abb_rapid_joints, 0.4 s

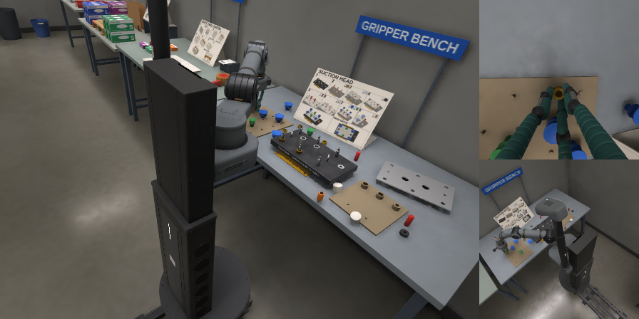R joints -34 -8 74 45 -16 61 73, 606 456 33, 12 11 -99, 73 67 16, 24. Torso joints 784. Base. Camera -408 -629 748, 53 61 -59, 79 -60 8
MoveAbsJ [-34.1,-7.5,74.1,44.7,-16.4,60.7,72.9], vmax, fine, tool0;
g_MoveTo 23.9;
Set_torso [784.2];
Set_base [0.0,0.0,0.0];

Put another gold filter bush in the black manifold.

MoveAbsJ [-29.4,-11.0,59.6,64.5,-14.3,54.4,73.4], vmax, fine, tool0;
g_MoveTo 18.3;
Set_base [-0.2,0.0,0.0];
